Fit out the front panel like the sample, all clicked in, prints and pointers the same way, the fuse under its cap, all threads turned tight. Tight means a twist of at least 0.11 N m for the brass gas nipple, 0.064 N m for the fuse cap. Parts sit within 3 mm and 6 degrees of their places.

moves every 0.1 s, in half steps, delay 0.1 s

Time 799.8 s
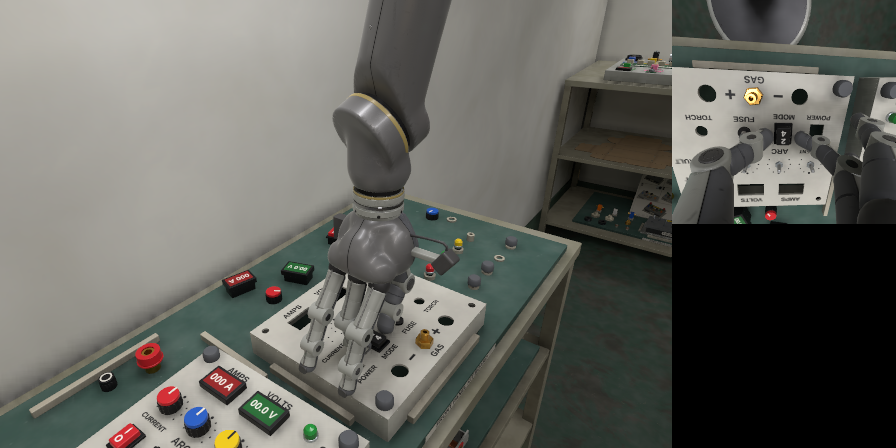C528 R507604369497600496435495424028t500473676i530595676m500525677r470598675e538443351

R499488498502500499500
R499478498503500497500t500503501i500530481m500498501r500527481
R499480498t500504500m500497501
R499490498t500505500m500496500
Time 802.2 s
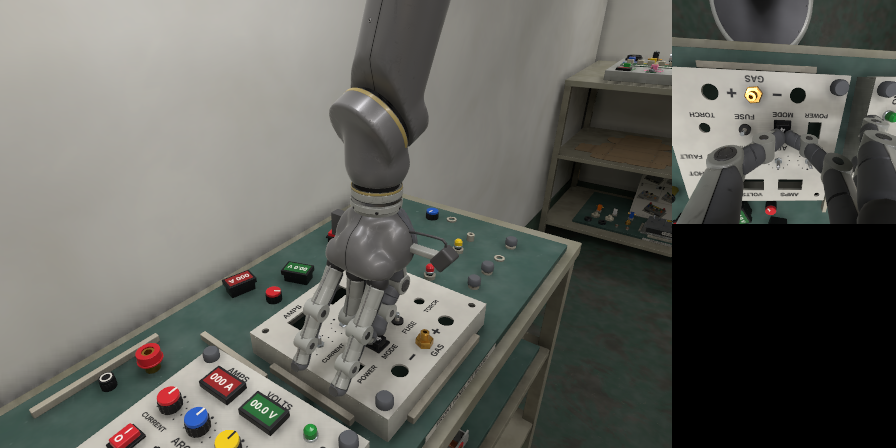C528 R507602368497600498435496424000t500489675i530608670m500510678r470607670e538442348

R500528500r500492504
R500508500
R500484500t500509497i500498501
R487472500500502500500t500502499i500503498m500493496r500506497e506484476
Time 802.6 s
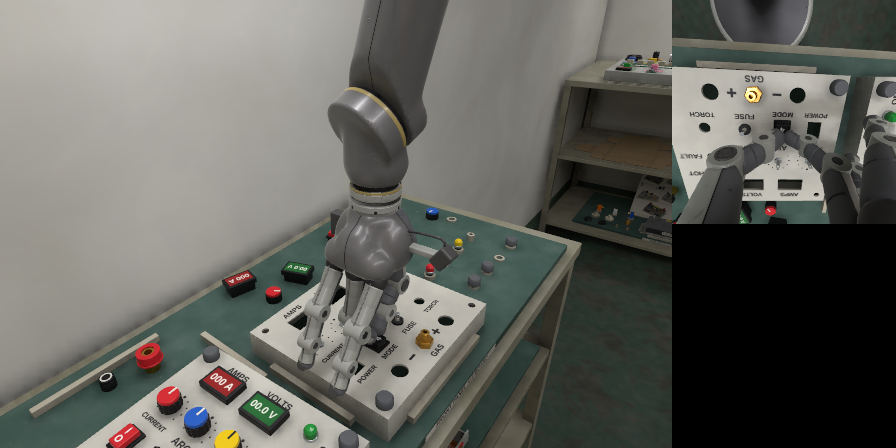C528 R507602368498600497435497424000t500489675i530608670m500509678r470598675e538442348

R469468503500508500500t500488500i500511492m500510499r500517490
R433482501500514500500t500479500i500513491m500522500r500521487
R403496503500520500500t500480501i500511491m500522501r500516489
R388502503500524500500i500508493r500512490
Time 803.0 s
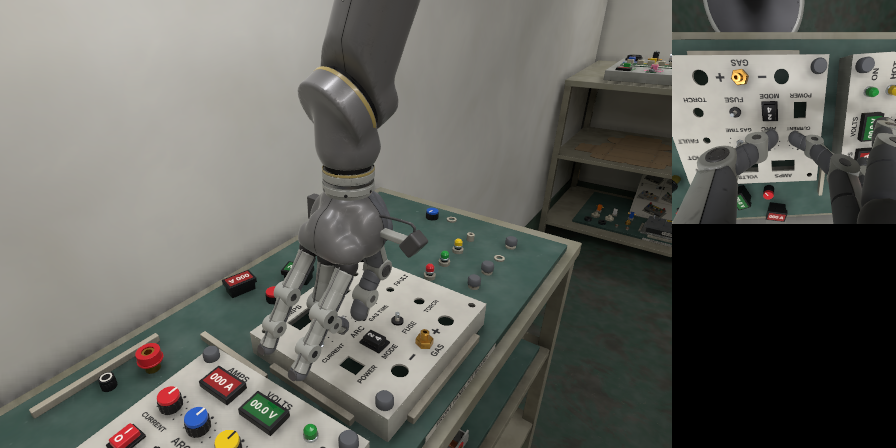C528 R493597369497600497428496431028t500473676i530619662m500525678r470618663e535443341

R380502504498526501500
R378500503500528503500t500497500i500505496
R376502505501528502500i500505496e452564467
R376508502500526503500i500503497e451574473
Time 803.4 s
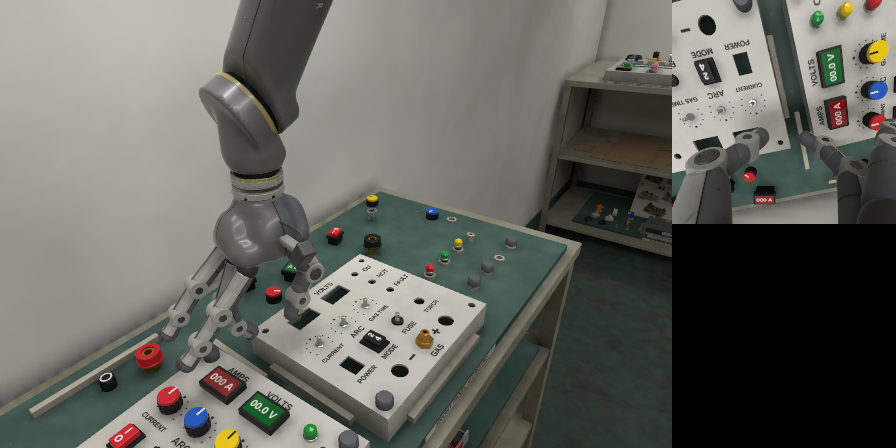C528 R470597370497600498416496445040t500467676i530623659m500531678r470624657e527452336

R376514502500526503500
R383518504500526503500i500502498
R390520506500524503500
R403520506500522503500
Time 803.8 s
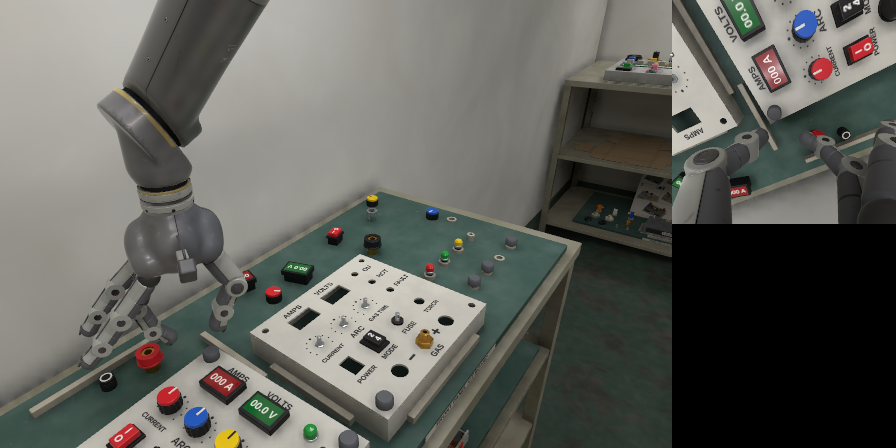C528 R443600370497600498407496463041t500467676i530622659m500531678r470624657e516470332

R420520504500518503500
R449516504501510504500
R477510504501504504500i500503497
R494504502
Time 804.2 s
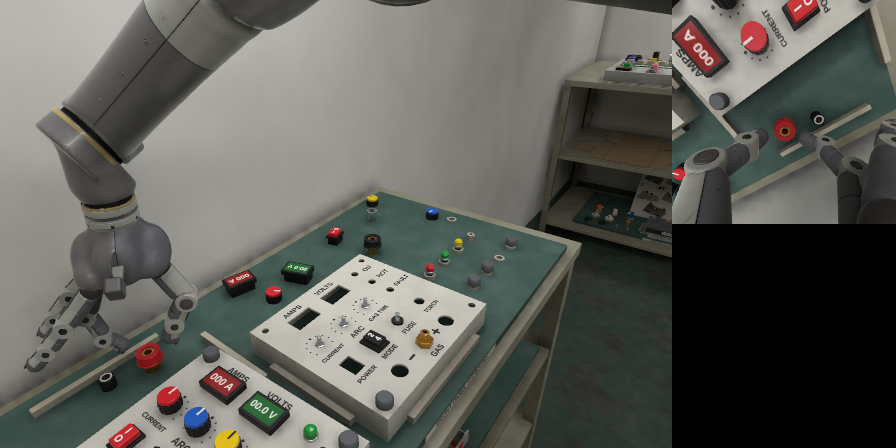C528 R428604370496600499404496474041t500467676i530623659m500531678r470624657e511489334

hold
R501500504
hold
hold
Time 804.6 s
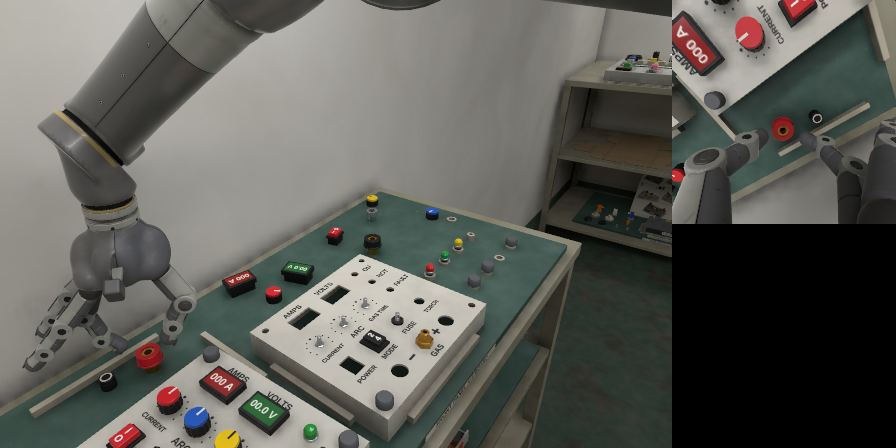C528 R428604370495600499404495474041t500467676i530622659m500531678r470624657e511489335

hold
R498512501500502500500
R498524501t500501500i500502498m500499500
R500526500t500504499i500501499m500494499r500498502
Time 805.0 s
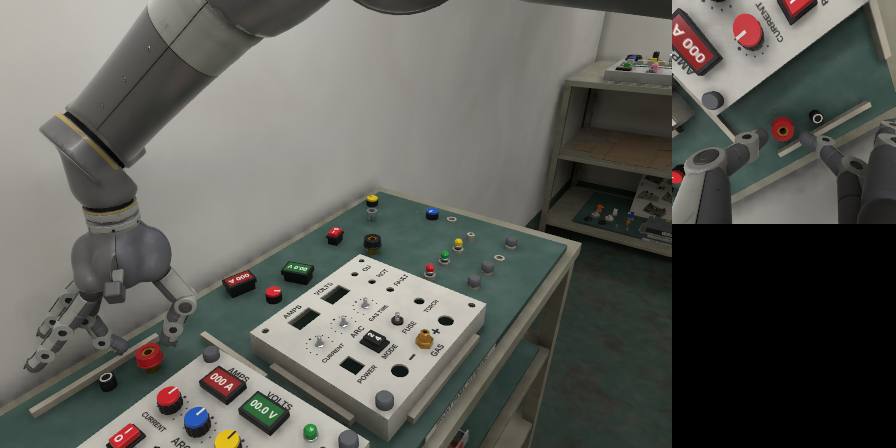C528 R428606371495600499403495475041t500467676i530622659m500531678r470624657e511490335

R500522500t500504500i500503497m500497500r500501500
R500512500t500505500i500503497m500496500
R500504500500498500500t500504500m500496500
Rt500505500m500496500
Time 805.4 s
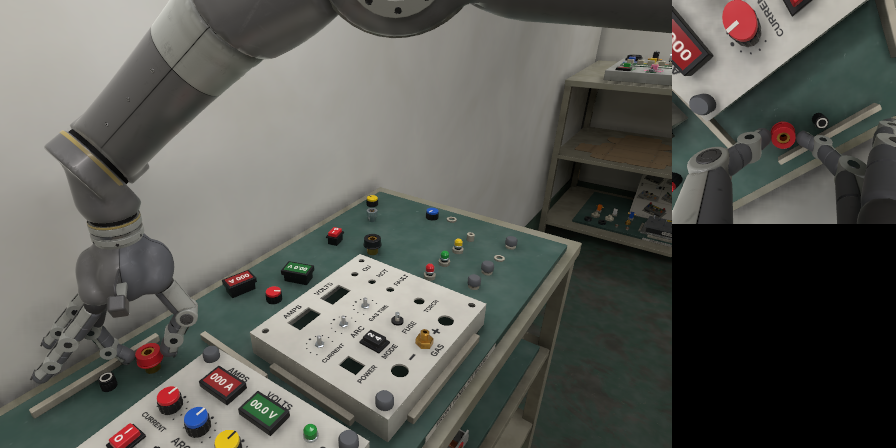C528 R428610371495600499403495475032t500471676i530621660m500527678r470625656e510493336

Rt500501500m500500501
Rt500504499i500503497m500494498r500498502
Rt500507498i500499501m500487496r500494505
Rt500510497i500495504m500483494r500492507
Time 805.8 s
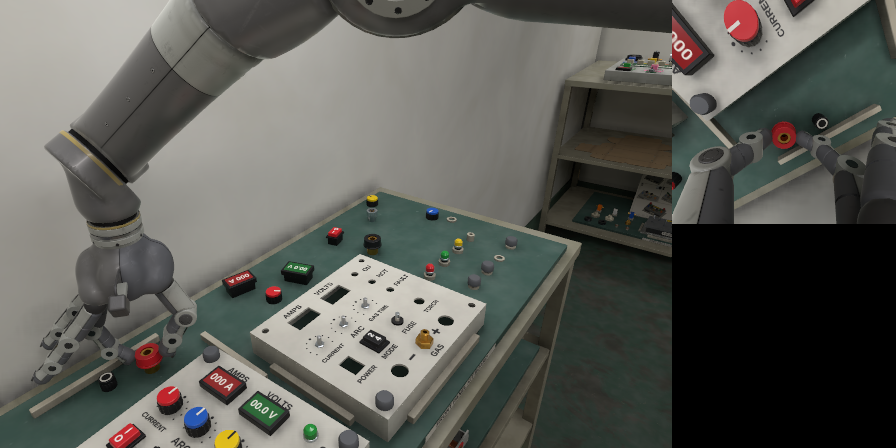C528 R428610370495600499404495474029t500473676i530620661m500525678r470624657e510494336

Ri500493505m500485495r500493506
Rt500511496i500492506m500485495r500492506
Ri500492505r500492506
Ri500492505r500492505
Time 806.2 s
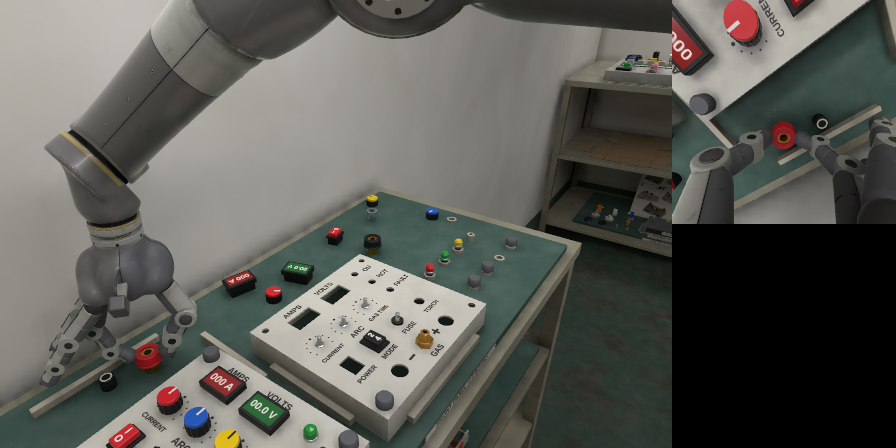C528 R428610370495600499404495474027t500474676i530612667m500524677r470614666e510494336

R501498502i500493504m500484495r500492505
Ri500493504r500493504
Rt500510497i500493503r500492504
R500494500
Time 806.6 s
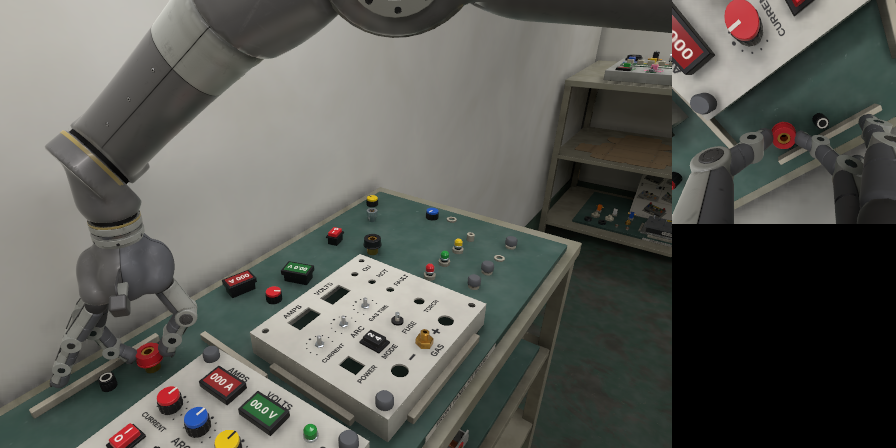C528 R428610371495600499404495474027t500474675i530603673m500524678r470605671e510493336

R500484500i500495502r500493503
R508464501500502500500i500495502r500493503
R523442502500504500500
R548432504500510500500e519414473
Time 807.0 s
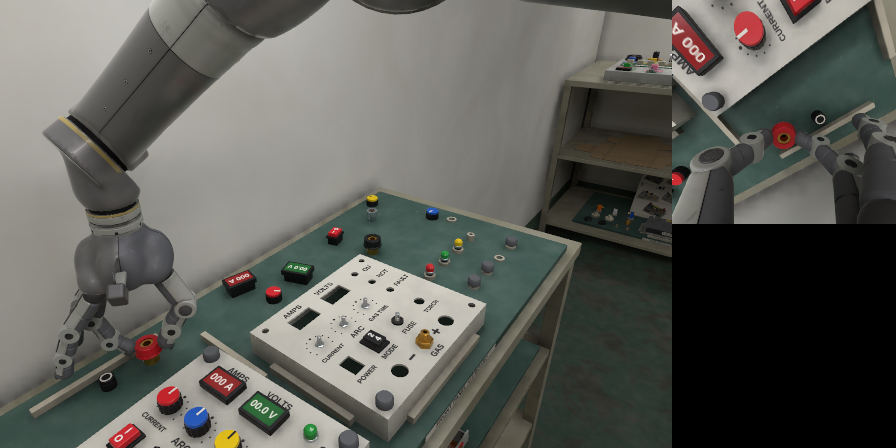C528 R430603371495600499403495475027t500474675i530595676m500524678r470596676e512486334

R576436504500514500500
R596452506500518500500
R613472510499522498500
R623488509500522497500
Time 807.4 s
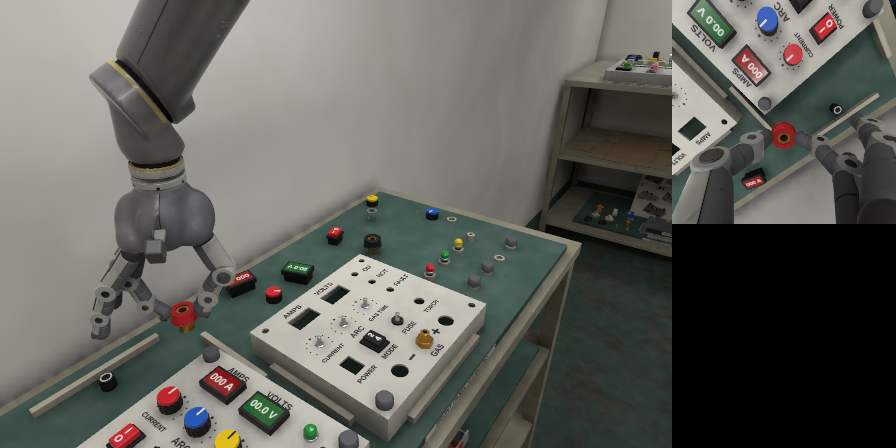C528 R450592372493600499401493489027t500474675i530595676m500524678r470595676e520463329

R624496508500522497500
R624498508500524497500e537442495
R624500508500524497500e537448498
R623500509499524498500e538452505
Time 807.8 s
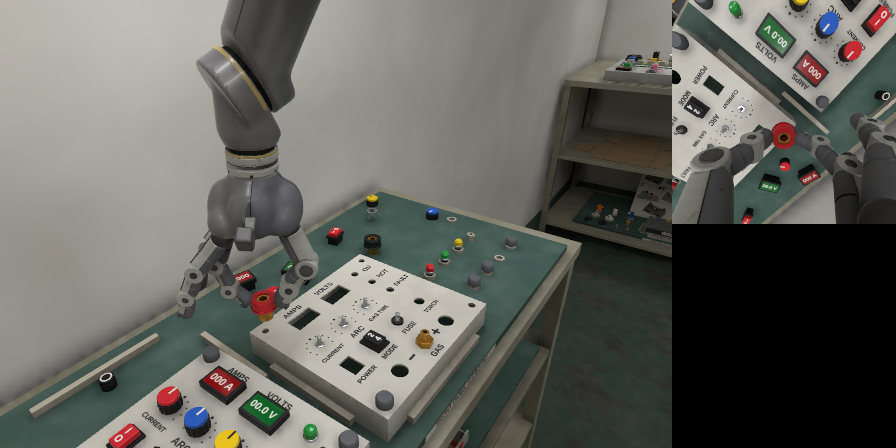C528 R474591374494600501400494504027t500474675i530594676m500524678r470595676e527452328

R623500509499524498500
R624500511500522497500
R624500511500522497500
R623502509499524498500
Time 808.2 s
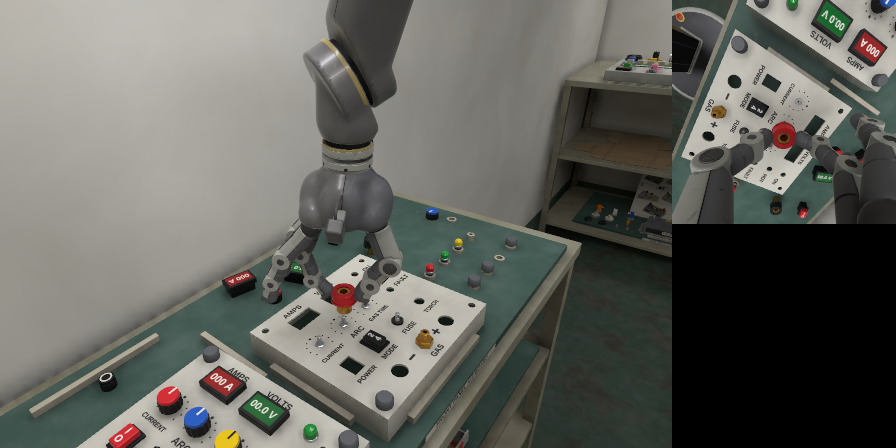C528 R505591377494600502403494524027t500474675i530594676m500524678r470595676e539438333

R621504508499524498500
R614510509499520498500
R595522507500516497500
R568530506500514497500e510506552
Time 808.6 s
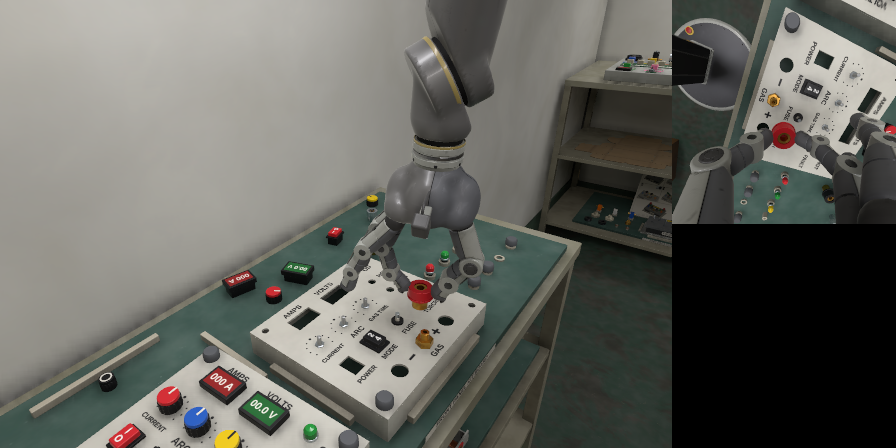C528 R527593379494600502408494538027t500474675i530594676m500524678r470595676e546433342

R535528502e501512541
R514520498499502498500
hold
R501502502
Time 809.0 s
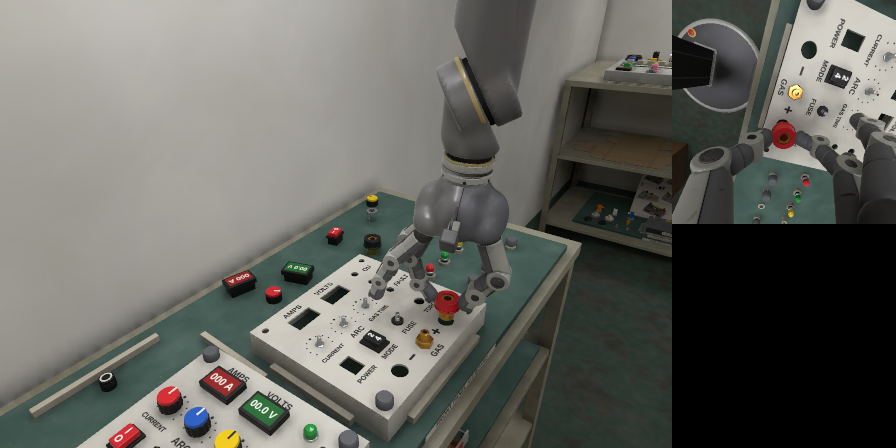C528 R534598379495600502410495542027t500474675i530594676m500524678r470595676e548435352

hold
hold
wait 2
R499500498
hold
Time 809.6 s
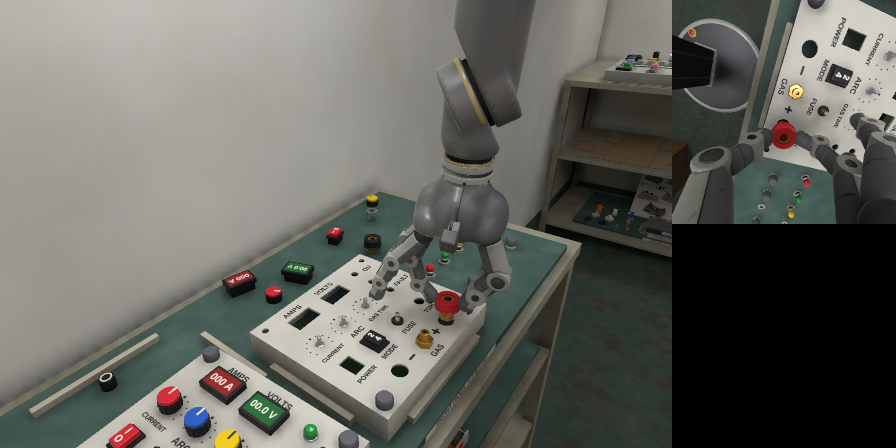C528 R534598379495600502409495542027t500474675i530594676m500524678r470595676e548435352

R499500498
hold
hold
R500502500
R500506500
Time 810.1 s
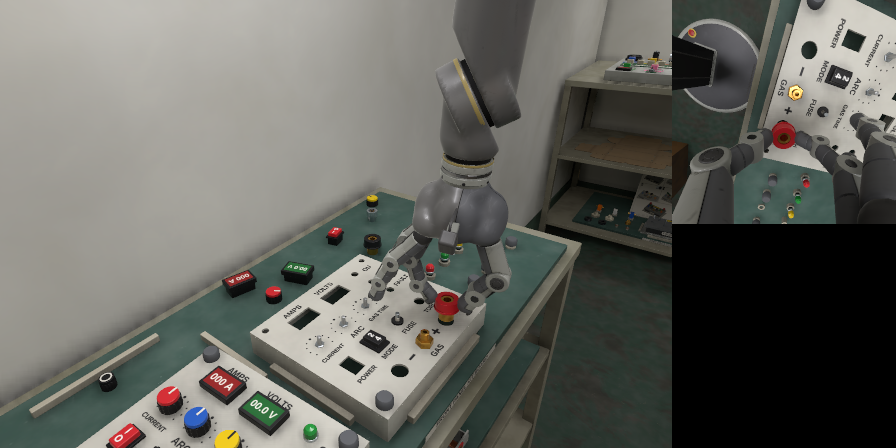C528 R534599379496600502409495542027t500474675i530594676m500524678r470595676e547435352

R500512500
R501512502
R501508502
R500502500
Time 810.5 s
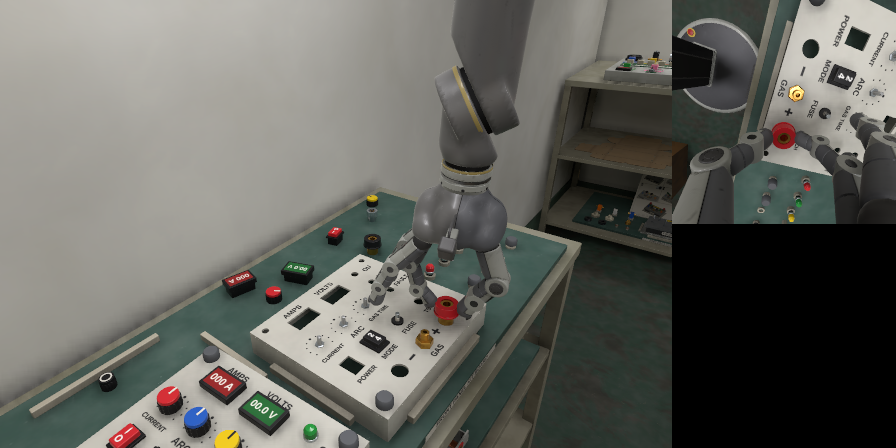C528 R534601379496600502409495542027t500474675i530594676m500524678r470595676e547436355

hold
hold
R500510500
R500518500t500508498m500488496
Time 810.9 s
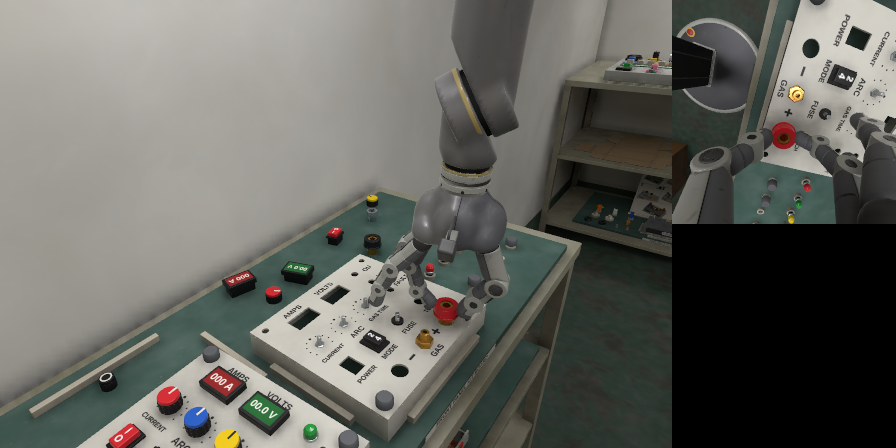C528 R534601379495600502409495542027t500474675i530594676m500524678r470595676e547436355

R501514502t500503499m500496499
R500506500t500499500m500501500
Rt500498500m500502500
Rt500497500m500503500
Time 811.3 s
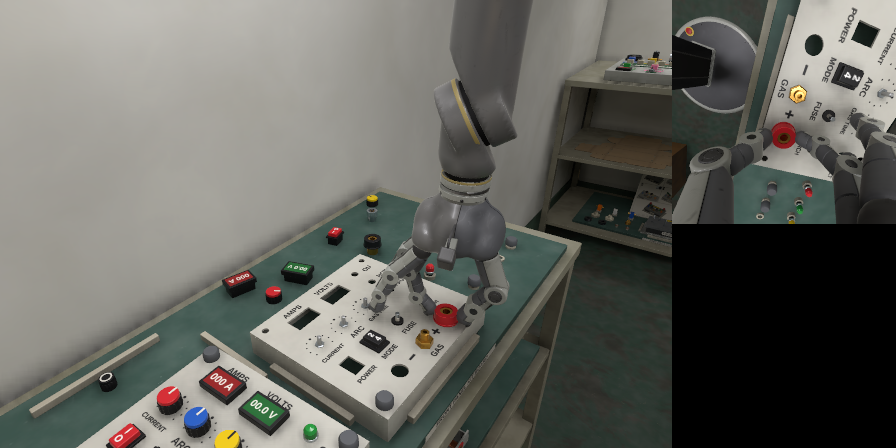C528 R534604379496600502409495542029t500473676i530594676m500525678r470595676e547438360

Rt500497500m500503500
Rt500497500i500502499m500503500r500502499
Ri500513494r500512494
Ri500520489r500517491
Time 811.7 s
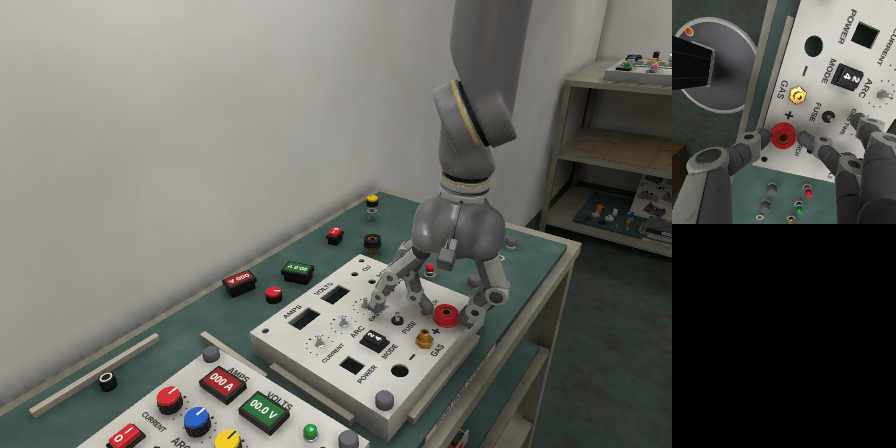C528 R534604379495600502409495542035t500470676i530595676m500528678r470595676e547438360

R500498500t500499500i500519488m500501500r500516490
R498484501i500516489r500515489
R498470501499500498500t500504500i500513490m500496500r500515489
R498476501t500505500m500495500
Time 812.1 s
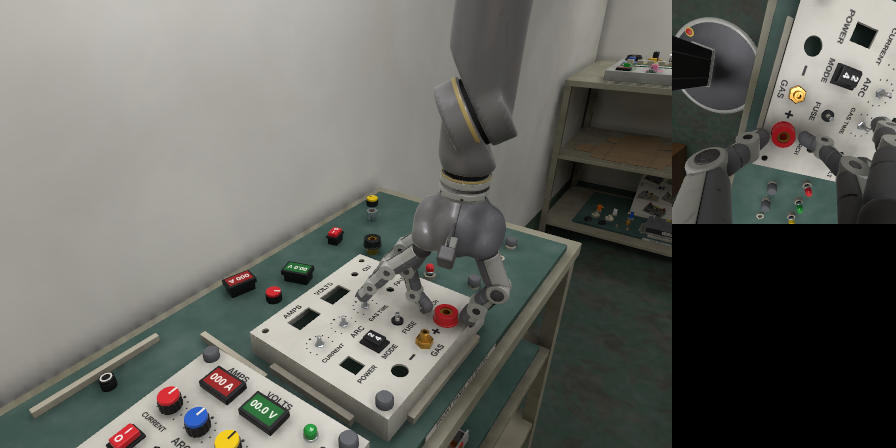C528 R534603379495600502410495542038t500468676i530617663m500530678r470614665e547437358

R500490500500500497500m500495500
R500498503t500505500i500501499m500495500
R500498500t500505500m500495500
R500496497t500505500m500495500
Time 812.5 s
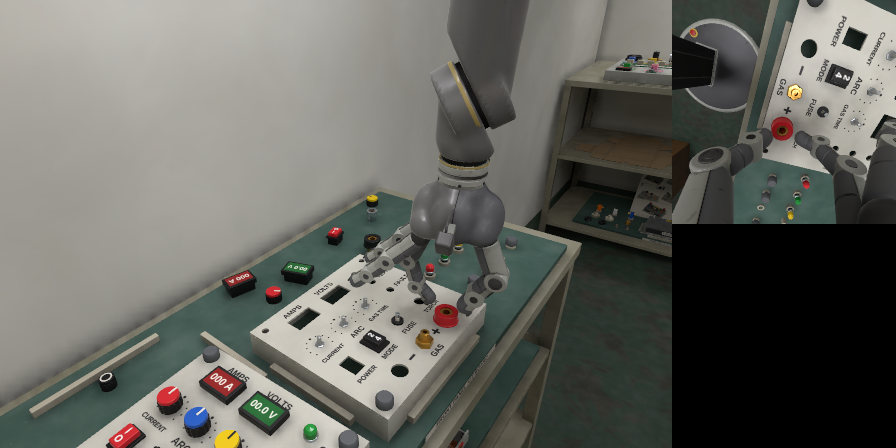C528 R533599379497600502409496542027t500473676i530624658m500524678r470625657e545436350

R500496500t500505500m500495500
R500496503t500505500m500495500
Rt500505500m500495500
R500500500t500505500m500495500
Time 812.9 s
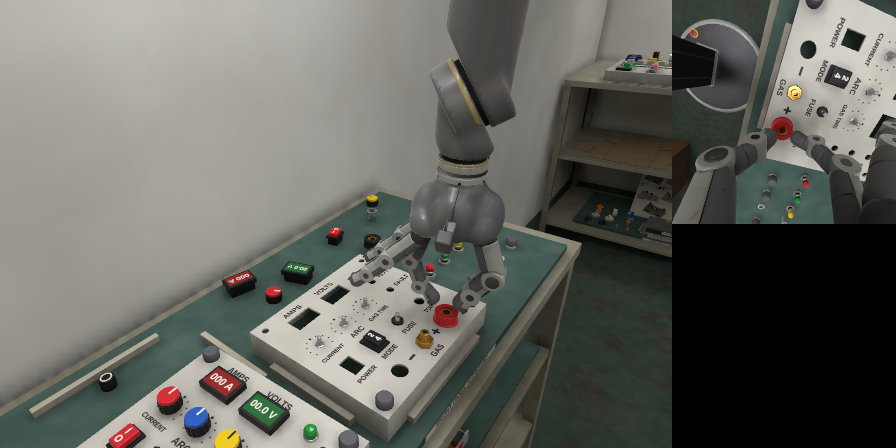C528 R533598379497600502409496542014t500480676i530623658m500517678r470625657e546435349

R502502499t500505500m500495500
R500504500t500505500m500495500
Rt500505500m500495500
R500502500t500505500m500495500
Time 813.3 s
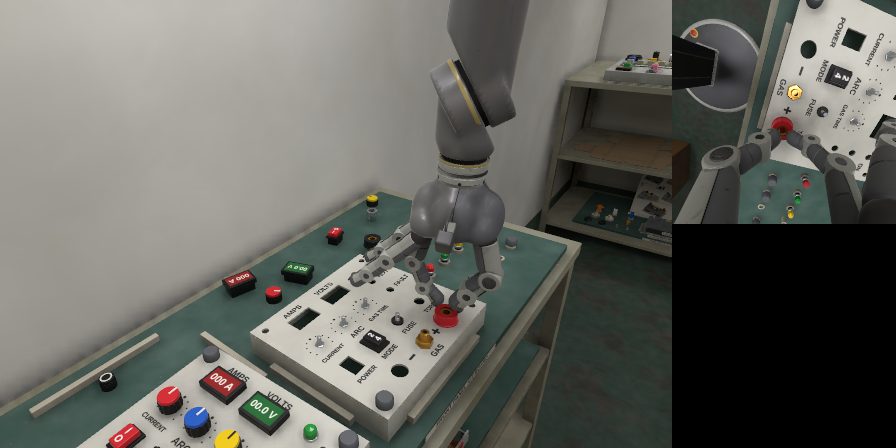C528 R533599379497600502409496542004t500485676i530623658m500512678r470625657e545436350

R502504499t500505500m500496500
R502510499t500501500m500497499
R500516500t500505498i500499500m500491496r500498502
R498520501t500503499i500497503m500494498r500495504
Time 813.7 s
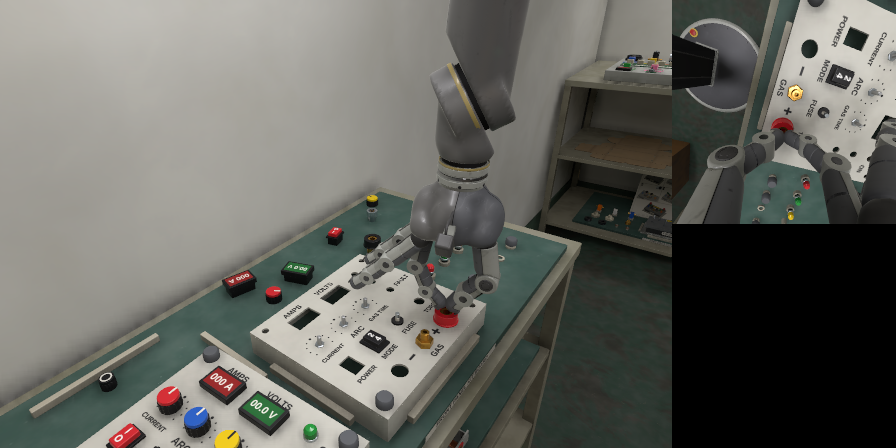C528 R534600379497600502409497542000t500488676i530623659m500509678r470625657e545437352

R498526501t500507498i500496503m500489496r500494505
R494530502t500509497i500496503m500483493r500493506
R493534504i500493505m500482492r500492506
Ri500492506r500492506
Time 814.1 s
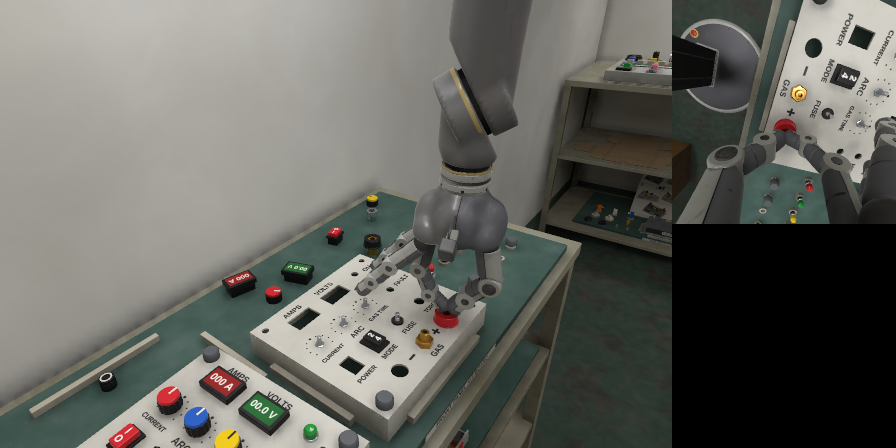C528 R535601379497600501410497543000t500492673i530617664m500509678r470618663e545437353

Ri500492505r500492506
Ri500492505r500492505
Ri500492505
R491528505i500492505r500497502
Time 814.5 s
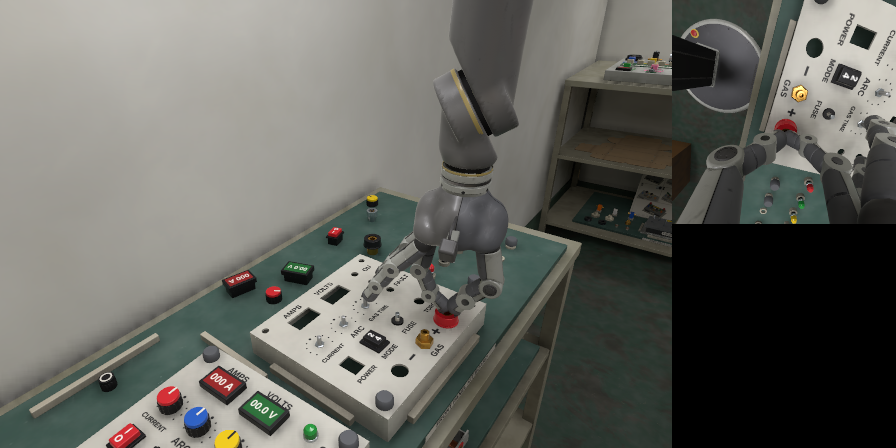C528 R535601379497600501410497543000t500492673i530607670m500509678r470607671e545437353

R491510505i500493504r500495502
R491490508i500497502m500483493r500495503
R501482517t500501499i500505497m500491495r500502498
R517482530500504503500t500491501i500517489m500506499r500515490
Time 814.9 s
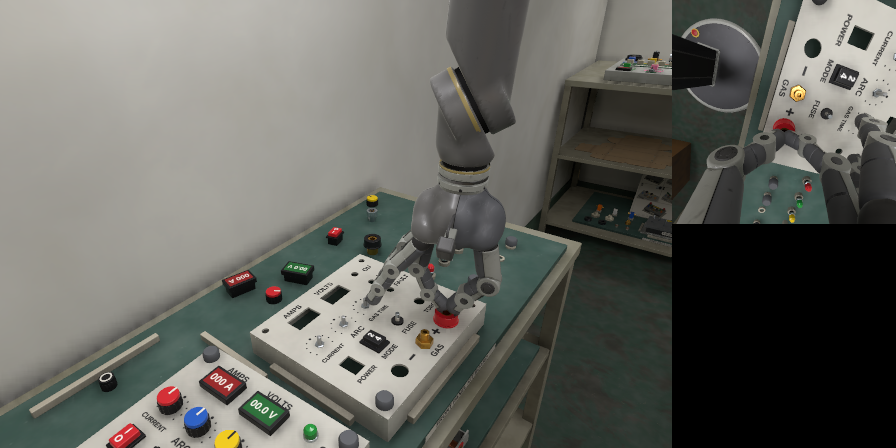C528 R534600379498600501409497542000t500490675i530600675m500508678r470602673e545437351

R538490557500506503500t500484501i500518488m500516500r500520486
R550498581501506502500t500484501i500514490m500516501
R557506596501506502500i500510492m500512501r500510492
R560514596501508502500
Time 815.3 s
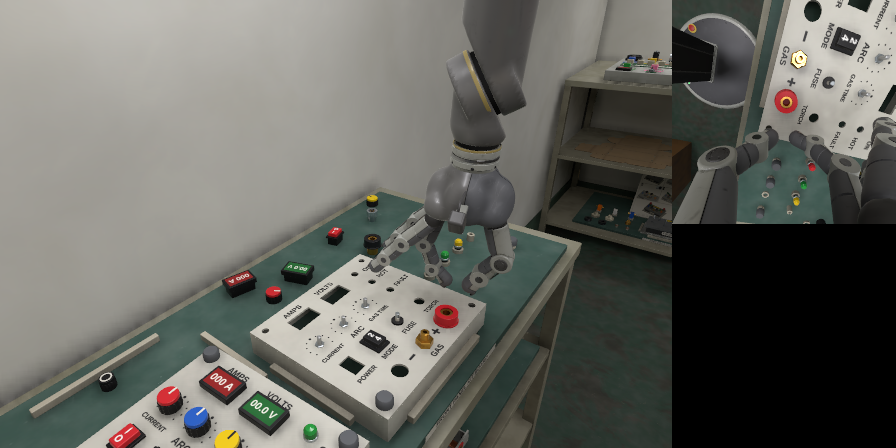C528 R541598391496600502411496545019t500478676i530618663m500520678r470620661e550435359

R555530584501508502500i500505496e524530579
R541542565e519538575
R524538538500502500500e516532557
R511526517
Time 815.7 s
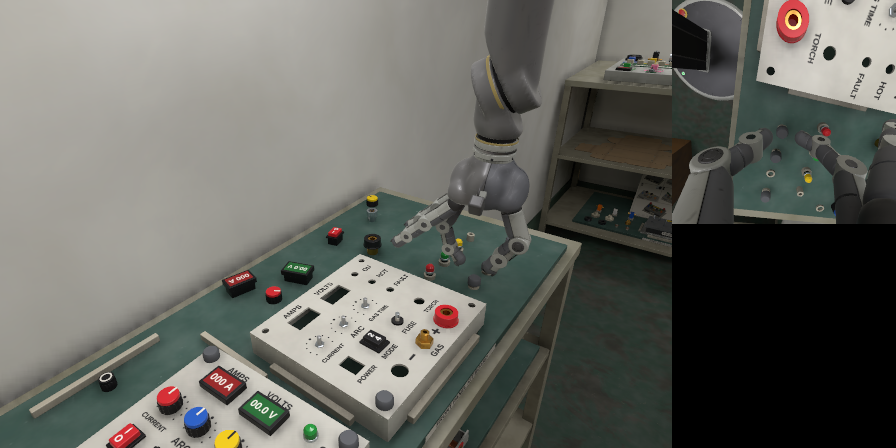C528 R552604409495600502413495549029t500473676i530624658m500525678r470625657e556442376

R504512505
hold
hold
hold
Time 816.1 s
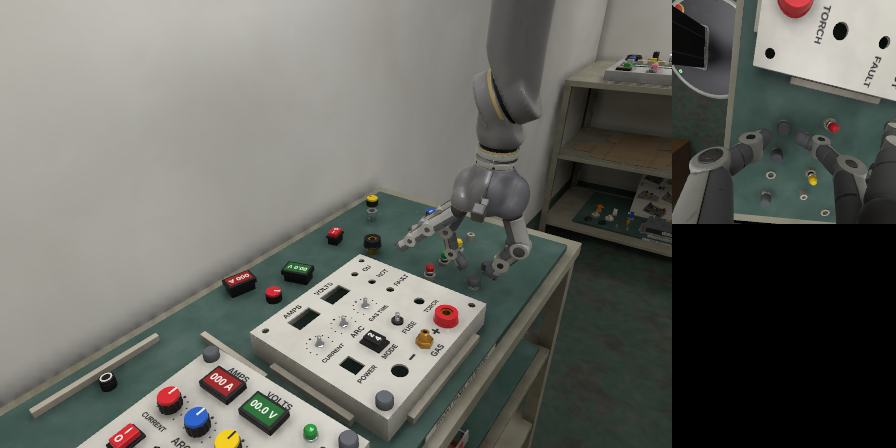C528 R554608412495600502413495550029t500473676i530625657m500525678r470625657e558444381

R499514498502502499500
R497526500m500499500
R497528500t500503499i500498501m500495498r500499501
R499524498t500503500i500500499m500497500r500500499
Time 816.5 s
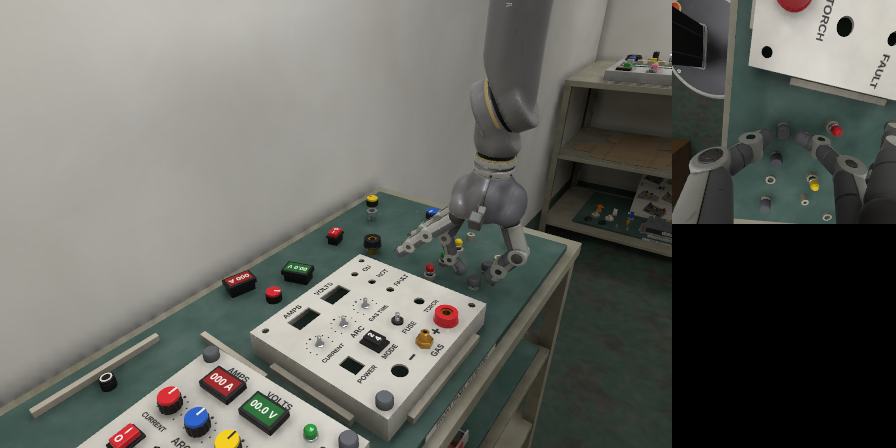C528 R553611412496600503414495551029t500473676i530624657m500525678r470625657e557446383

R500514500t500504500i500501499m500496500
Rt500504501m500497501r500501499
Rt500504500m500496500
Rt500504500m500495500
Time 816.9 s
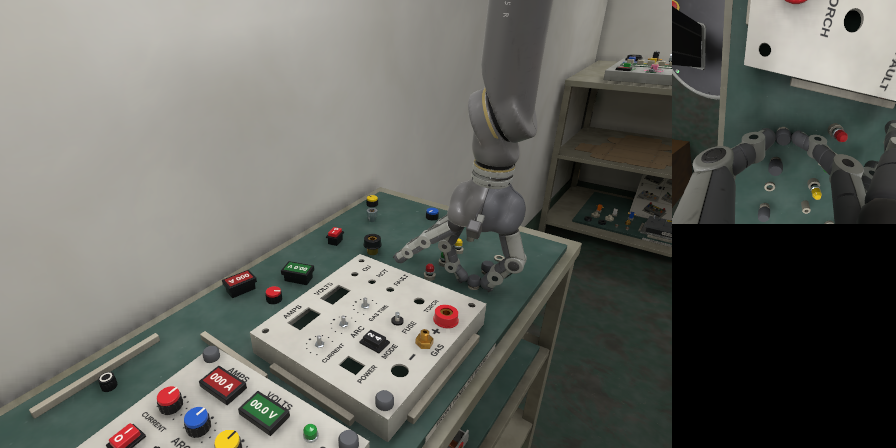C528 R553614412496600503414495551020t500477676i530625656m500520678r470622660e559449387

Rt500501499m500498499
Rt500503499i500497503m500493498r500501499
R500498500t500506498i500493506m500489496r500496503
R500488500t500507498i500493506m500489496r500492506
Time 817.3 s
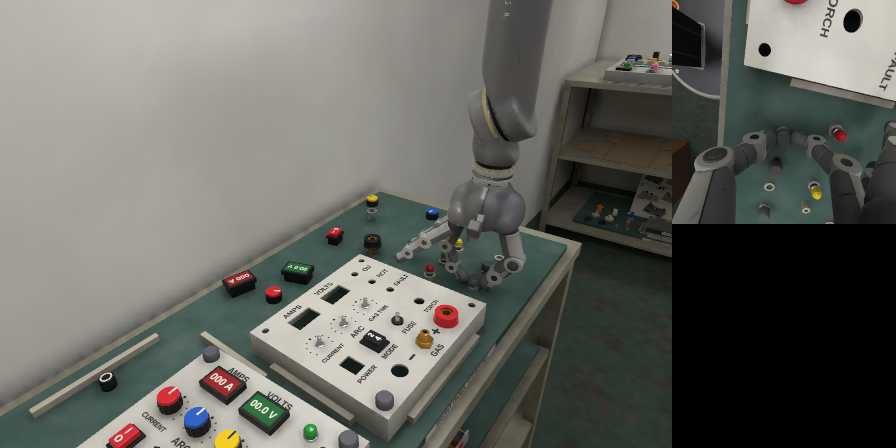C528 R553614412496600503414495551018t500477676i530624658m500519678r470622660e559449387

R499476498500496500500t500508498i500492506m500489496r500492506
R486454493500486500500t500508497i500492506r500495504
R468438487500474500500i500492506r500498501
R440436475500450500500i500492505
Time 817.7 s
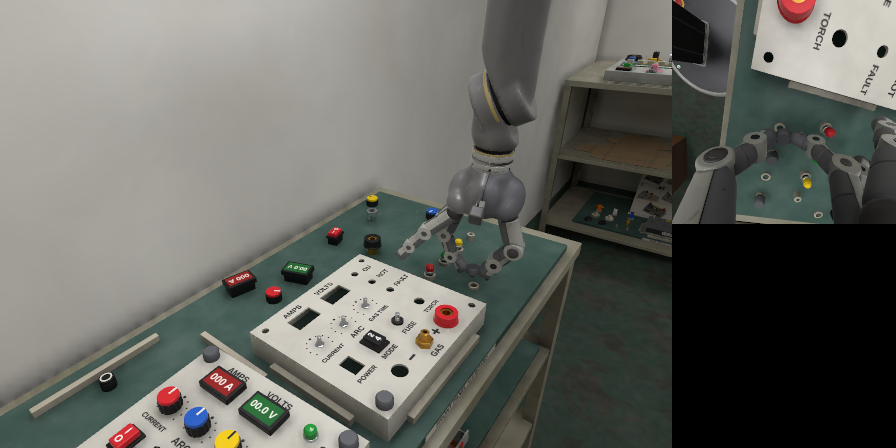C528 R550604410495600503409494541017t500478676i530612667m500518678r470608670e556442376

R414444465500426500500i500492505
R398464460500412500500i500492505r500503498e470484439
R392484458500406500500i500492505e467500457
R387496456500406500500i500493504e467512473
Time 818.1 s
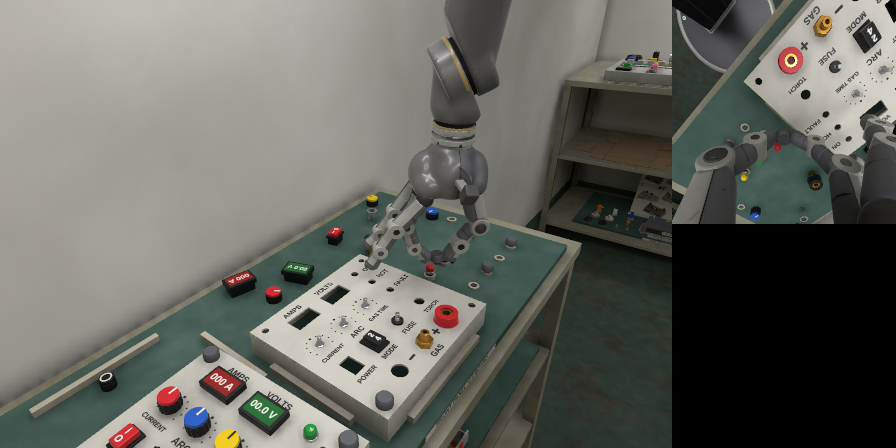C528 R532596403494600500401494487017t500478675i530604672m500518678r470604673e552437365

R387500456498406501500e468518480
R386500455498404501500
R386502455498404501500
R386506455498404501500i500498501r500503498
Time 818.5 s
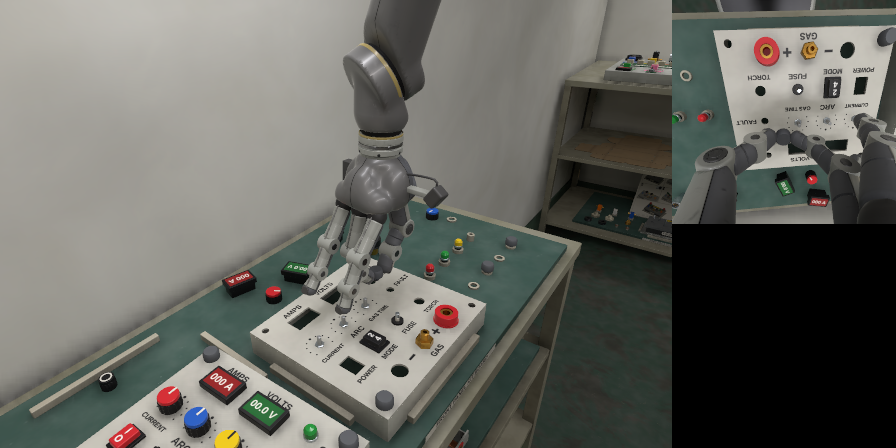C528 R507595393496600495436494424017t500478675i530599675m500518678r470605672e544441359

R387512456498406501500
R387518456498406501500e452550496
R392522458498408501500
R405522462500422503500
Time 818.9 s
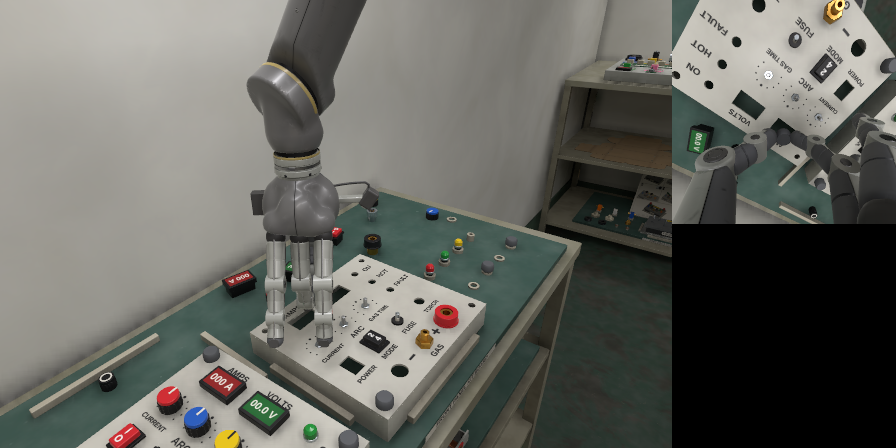C528 R482599383501600493504493400017t500478675i530597676m500518678r470605672e535450358

R429518471500442503500
R460512484500464503500
R484508493500486500500
R496504498500496500500
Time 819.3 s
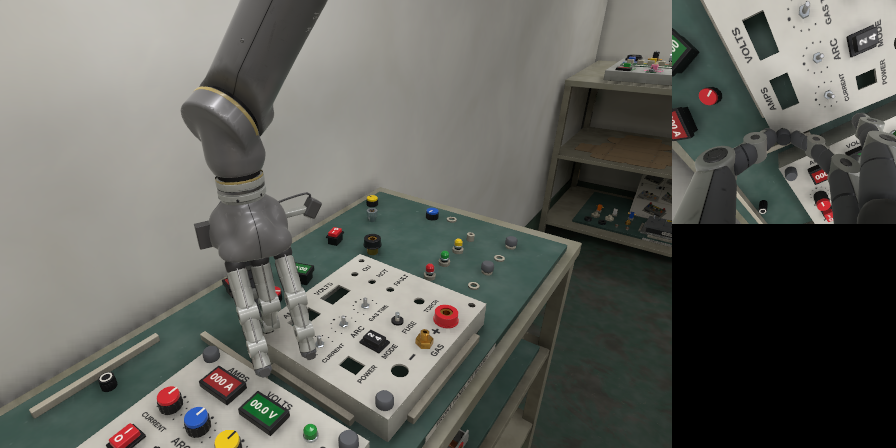C528 R469602377503600494541493409017t500478675i530597676m500518678r470605672e528459358

R498500501500500503500
hold
hold
R502500499500500500500
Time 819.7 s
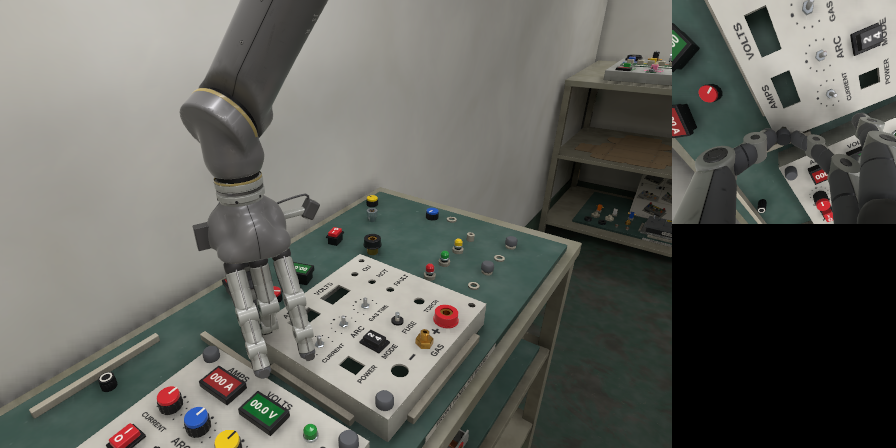C528 R468602377503600493542493409017t500478675i530597676m500518678r470605672e528460359

hold
hold
R503500500
hold
R501500502
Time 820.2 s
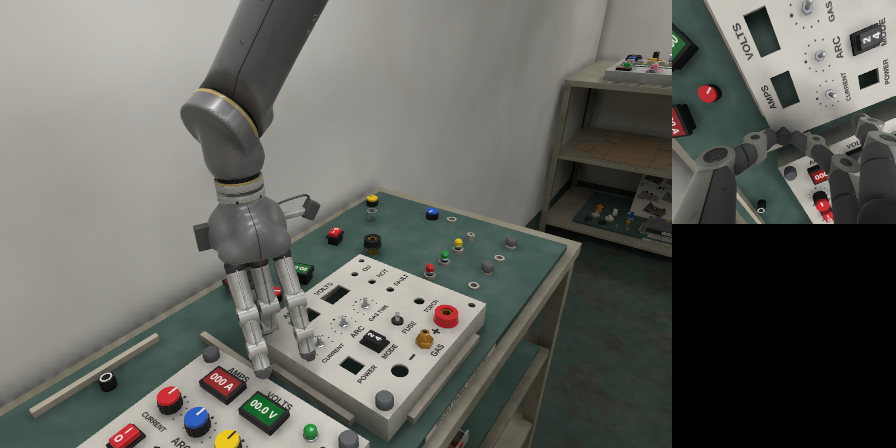C528 R469603377503600493542493410017t500478675i530597676m500518678r470605672e528460359

hold
hold
R502502499
R502506499
R500510500
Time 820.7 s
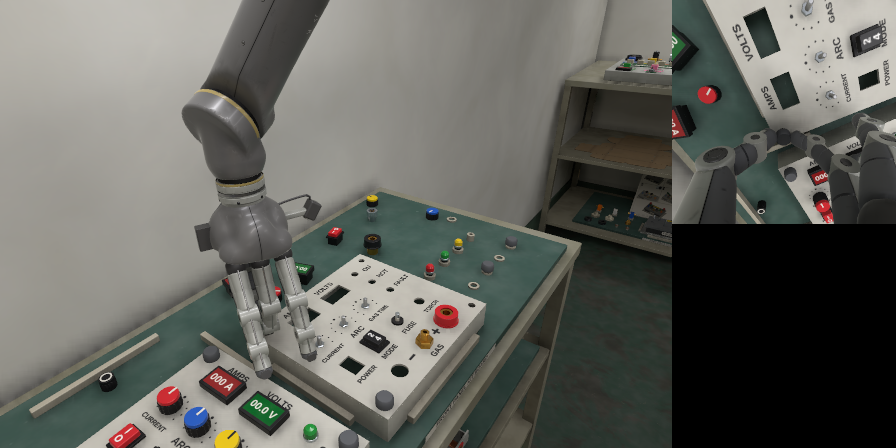C528 R469603377503600493542493410017t500478675i530597676m500518678r470605672e528460359

R500512500
R500510500
hold
R500500500
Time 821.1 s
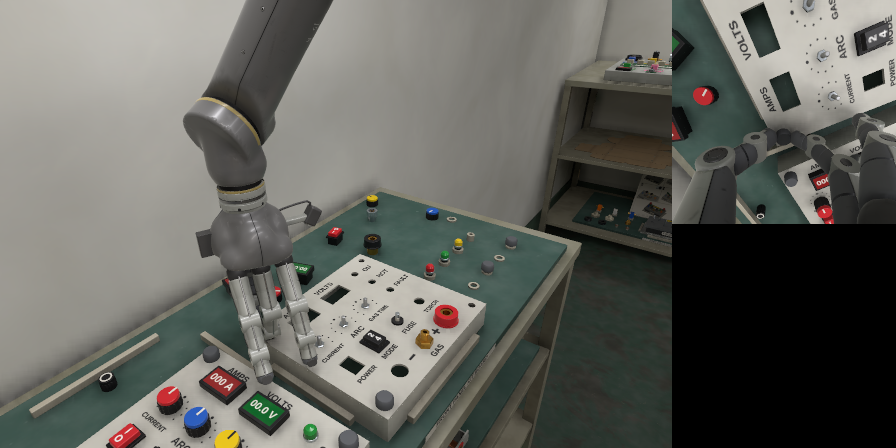C528 R469605377503600493542493409017t500478675i530597676m500518678r470605672e527461359

hold
Rt500505499m500491497r500502499
Rt500502499m500497499r500501500
Rt500499500m500501500
R500500500500498500500t500498500m500502500
Rt500497500m500503500
Rt500497500m500503500
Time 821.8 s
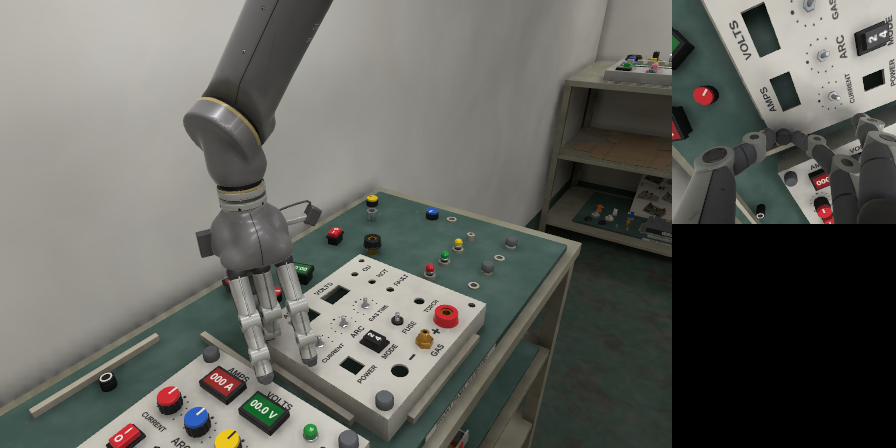C528 R469605377503600493542493410020t500477676i530597676m500520678r470605672e527461359

Ri500502499m500503500r500502499
Rt500499500
hold
Rt500501500
